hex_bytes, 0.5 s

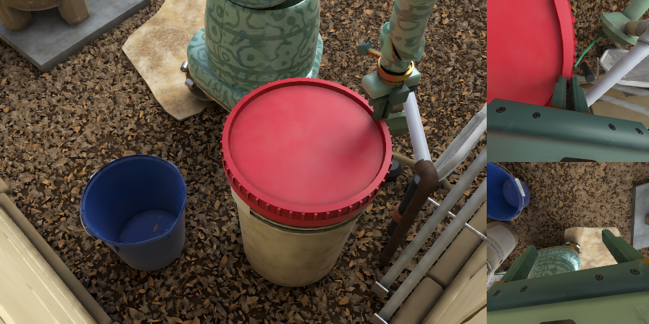R -468 628 995, -1 100 0, -71 -1 71, 110. L 290 804 680, 2 100 -1, 93 -2 37, 8. Camera 1326, -2 82 57, 100 2 0

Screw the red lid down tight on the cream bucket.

8027FE8008008008000004ED7627CD8087FFC12FFF
